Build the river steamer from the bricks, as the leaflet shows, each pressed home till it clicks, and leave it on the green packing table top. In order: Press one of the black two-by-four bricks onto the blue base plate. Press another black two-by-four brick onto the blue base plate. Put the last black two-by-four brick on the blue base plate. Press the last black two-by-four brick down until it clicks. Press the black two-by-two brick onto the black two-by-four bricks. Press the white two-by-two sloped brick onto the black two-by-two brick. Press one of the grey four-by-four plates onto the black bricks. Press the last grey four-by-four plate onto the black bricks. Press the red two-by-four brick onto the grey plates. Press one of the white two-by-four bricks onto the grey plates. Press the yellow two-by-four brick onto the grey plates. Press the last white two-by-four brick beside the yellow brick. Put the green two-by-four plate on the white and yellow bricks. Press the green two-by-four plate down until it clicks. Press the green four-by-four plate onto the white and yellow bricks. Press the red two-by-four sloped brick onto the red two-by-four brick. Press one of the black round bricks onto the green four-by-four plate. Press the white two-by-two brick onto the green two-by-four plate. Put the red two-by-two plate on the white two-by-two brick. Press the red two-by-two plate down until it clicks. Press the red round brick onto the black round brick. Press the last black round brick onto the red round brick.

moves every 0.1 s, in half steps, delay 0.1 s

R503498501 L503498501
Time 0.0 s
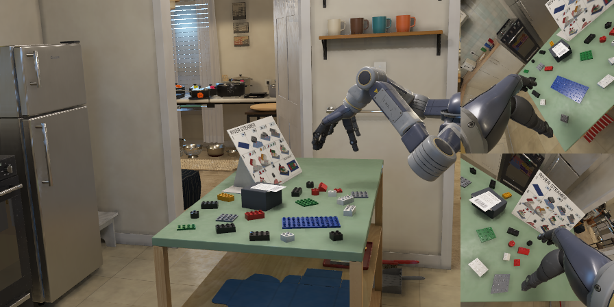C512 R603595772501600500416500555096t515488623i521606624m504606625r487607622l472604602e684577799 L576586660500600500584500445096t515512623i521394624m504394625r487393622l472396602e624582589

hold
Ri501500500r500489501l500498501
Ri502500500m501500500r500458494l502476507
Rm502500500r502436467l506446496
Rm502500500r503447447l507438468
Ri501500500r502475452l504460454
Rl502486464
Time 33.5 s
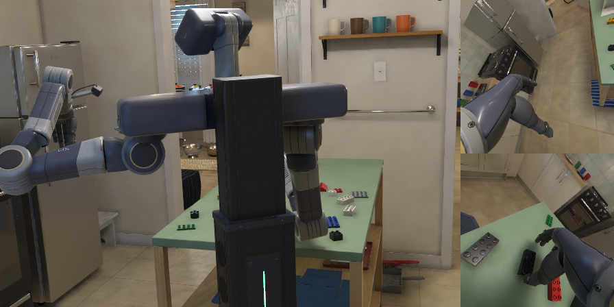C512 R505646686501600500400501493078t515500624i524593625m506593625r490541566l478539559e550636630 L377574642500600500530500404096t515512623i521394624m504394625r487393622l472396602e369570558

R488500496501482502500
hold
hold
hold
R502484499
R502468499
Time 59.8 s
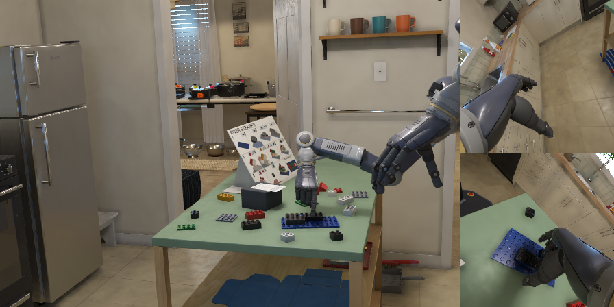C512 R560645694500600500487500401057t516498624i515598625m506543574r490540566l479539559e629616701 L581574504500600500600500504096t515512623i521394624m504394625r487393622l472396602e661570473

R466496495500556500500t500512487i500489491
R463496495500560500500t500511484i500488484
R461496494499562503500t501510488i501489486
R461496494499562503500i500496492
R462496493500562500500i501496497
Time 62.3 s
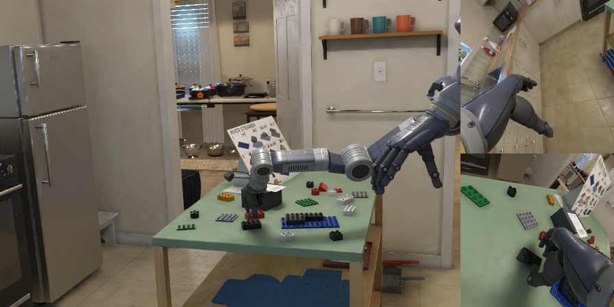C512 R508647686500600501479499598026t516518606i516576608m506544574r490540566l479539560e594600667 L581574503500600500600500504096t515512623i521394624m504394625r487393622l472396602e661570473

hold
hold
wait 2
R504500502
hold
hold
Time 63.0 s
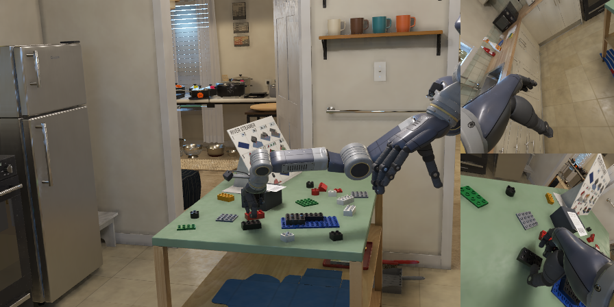C512 R508647686500600500480500598026t516518606i516576608m506544574r490540566l479539560e593599666 L581574503500600500600500504096t515512623i521394624m504394625r487393622l472396602e661570473

hold
R506518501
R506534501
R506532501
R503522501
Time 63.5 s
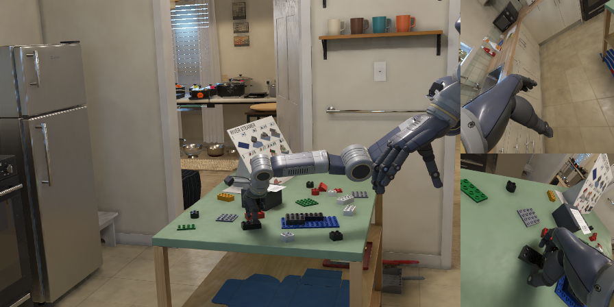C512 R509652686500600500480500598026t516518606i516576608m506544574r490540566l479539560e594601666 L581574503500600500600500504096t515512623i521394624m504394625r487393622l472396602e661570473

R503512501
hold
R504500502
Rt500504500i500495500
hold
Ri501495500
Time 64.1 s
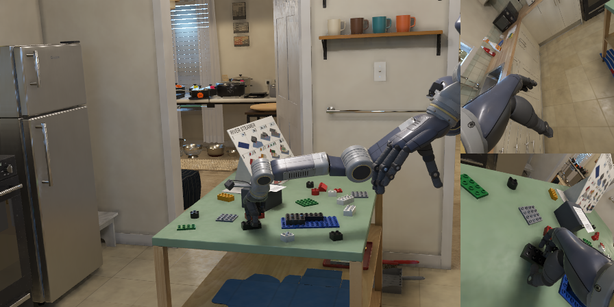C512 R509655686500600500480500598024t516520606i516574608m506544574r490540566l479539560e594601665 L581574503500600500600500504096t515512623i521394624m504394625r487393622l472396602e661570473

Rt501502500i501495500
Rt501502500i501495500
Rt500498500i500495500
Rt499496500i500495500
Ri500495500
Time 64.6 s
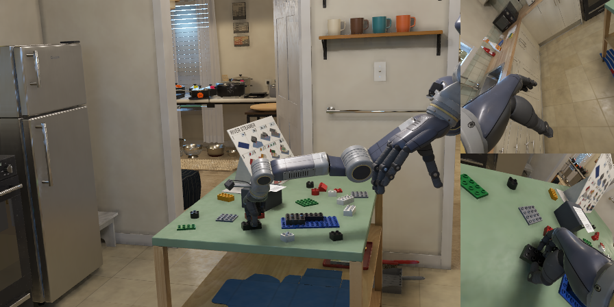C512 R509655686500600500480500598017t517522606i517566608m506543574r490540566l479539560e594601665 L581574503500600500600500504096t515512623i521394624m504394625r487393622l472396602e661570473

Ri501495500
Rt500499500i501494500
Ri501494500
Rt500502500i500498499
Rt500506499i500497497m500500498r500500498l500500498
Ri500496496m500500497r500500497l501500497
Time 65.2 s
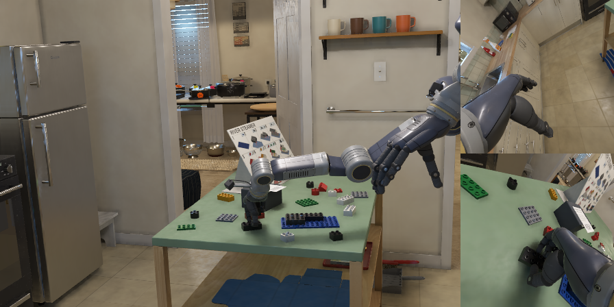C512 R509655686500600500480500598019t516518607i518560609m506543574r490540566l479539560e594601665 L581574503500600500600500504096t515512623i521394624m504394625r487393622l472396602e661570473

Rt500507498i501493496m500500497
Ri502490496m500500497r500500497l501501497
Rt500506498i502489495m500500497r500500497
Rt500506497m500500497l500500498
Rm500500497r500500497l500500498
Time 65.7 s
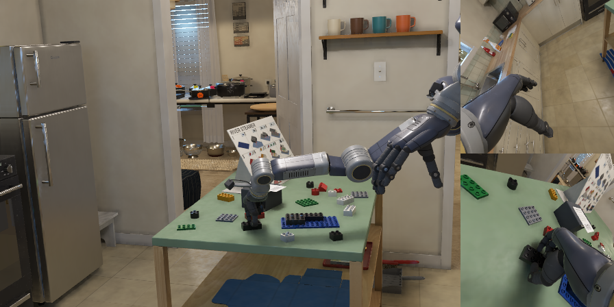C512 R509654686500600500480500598016t517522608i518564610m506544570r490540562l479540556e594601665 L581574503500600500600500504096t515512623i521394624m504394625r487393622l472396602e661570473

R502496503
R502482503i502488494m500500497r500501497l500501498
R507474500500490500500
R517474501501470502500m500500497l500501498
R529480501500456500500m500501498r500501498
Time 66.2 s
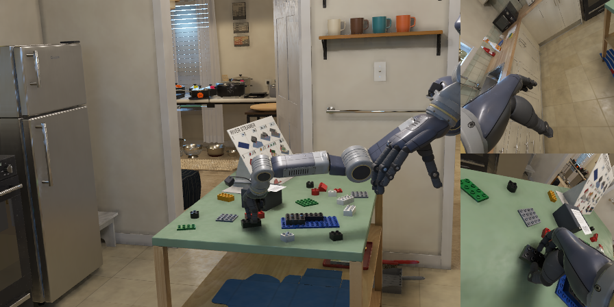C512 R509651686500600500477500597016t517523608i517564610m506544566r490541558l479540553e595602667 L581574503500600500600500504096t515512623i521394624m504394625r487393622l472396602e661570473

R536484501500446500500
R540486500500438500500e566556544
R542488499500436500500m500501499r499501499l500501499
R542488499500436500500
R543490501500436500500
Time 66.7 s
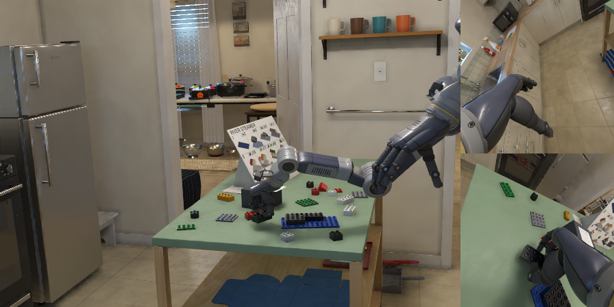C512 R519647686500600500431500573016t517523608i517564610m506545563r490542556l478541551e612619678 L581574504500600500600500504096t515512623i521394624m504394625r487393622l472396602e661570473

R543492501500436500500
R543494501500436500500
R543494501500436500500
R543494501500436500500e535506525
R543496501500436500500
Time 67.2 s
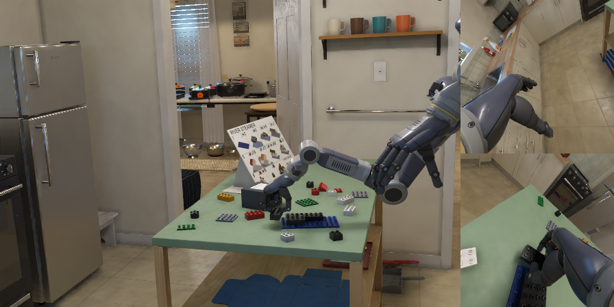C512 R530645686500600500402500519017t517523608i517564610m506545563r490542556l478542551e627627683 L581574504500600500600500504096t515512623i521394624m504394625r487393622l472396602e661570473

R543496501499436498500t498505496r500501500
R543496501499436498500
R543498501500436500500
R543498501500436500500
R543498501499436498500
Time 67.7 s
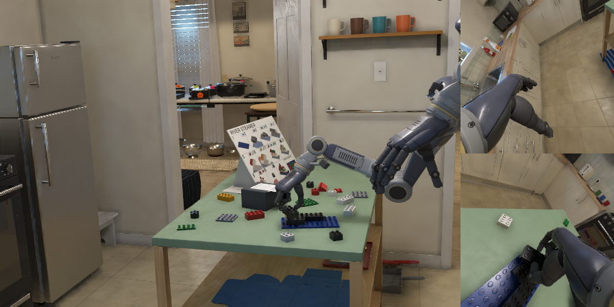C512 R542644686499600500409500458017t517523608i517564610m506545563r490543556l478542551e633626689 L581574504500600500600500504096t515512623i521394624m504394625r487393622l472396602e661570473

R544498503501436497500
R544498503502434499500
R543498501500434500500
R543498501499436498500
R543500501501438497500e489476524
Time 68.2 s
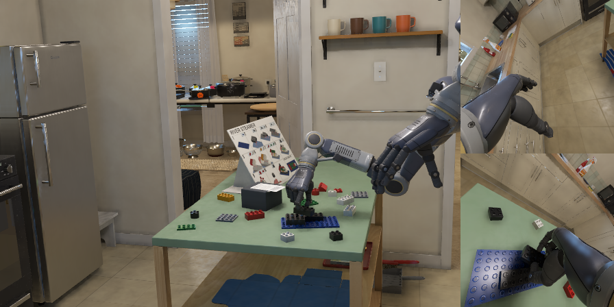C512 R554644686499600500451500413017t516523608i517564610m506545563r490543556l478542551e632622695 L581574504500600500600500504096t515512623i521394624m504394625r487393622l472396602e661570473

R539500499501444497500e493474526
R532502499499454498500e497474528
R517506501500474500500e501482521
R507510503e502492511
R503508501e502496503
